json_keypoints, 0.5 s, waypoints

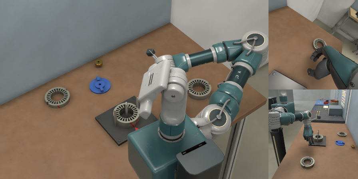R 403 -224 105, 16 21 -96, 18 -97 -18, 32, tips 15 23 124, 24 71 125, 7 70 125, -10 40 66, -22 39 60. Base. Camera -609 477 1420, 60 -32 -73, -49 -87 -1
{"arm": {"points": [383.8, -249.2, 221.0, 397.9, -198.5, 110.0, 407.1, -249.1, 100.4], "thumb": [15.4, 23.2, 124.1], "index": [24.0, 70.6, 125.1], "middle": [6.8, 70.5, 124.9], "ring": [-9.8, 40.0, 65.9], "little": [-21.6, 39.3, 59.6]}, "base": [0.0, 0.0, 0.000]}

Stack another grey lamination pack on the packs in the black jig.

{"arm": {"points": [360.6, -288.7, 208.8, 401.5, -251.9, 99.1, 383.2, -298.8, 88.6], "thumb": [15.3, 23.3, 124.2], "index": [24.0, 69.8, 125.1], "middle": [6.3, 70.0, 124.9], "ring": [-9.9, 40.0, 65.9], "little": [-21.4, 39.4, 59.6]}, "base": [0.4, 0.4, 0.000]}
